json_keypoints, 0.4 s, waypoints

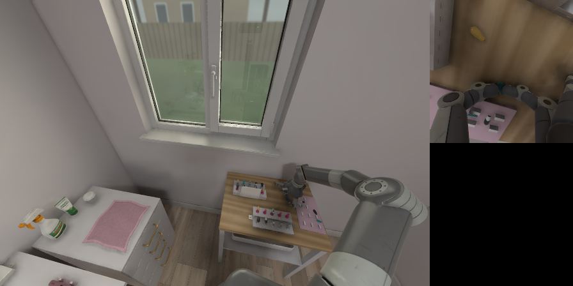R 678 -85 3, 1 1 -100, 90 44 1, 7, tips 0 -18 158, 30 125 157, 0 12 160, -30 122 159. Base. Camera 20 187 891, 74 28 -62, 35 -94 0
{"arm": {"points": [676.6, -85.7, 123.4, 666.2, -91.0, 3.3, 690.2, -79.3, 3.6], "thumb": [0.0, -17.6, 157.7], "index": [30.3, 124.5, 157.0], "middle": [0.0, 12.3, 160.0], "ring": [-30.3, 122.1, 159.4]}, "base": [0.0, 0.0, 0.000]}

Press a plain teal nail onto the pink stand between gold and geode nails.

{"arm": {"points": [676.8, -85.5, 122.1, 669.5, -89.2, 2.0, 687.5, -80.4, 2.3], "thumb": [0.0, -14.6, 156.0], "index": [30.3, 122.5, 159.0], "middle": [0.0, 5.8, 157.4], "ring": [-30.3, 123.1, 158.4]}}
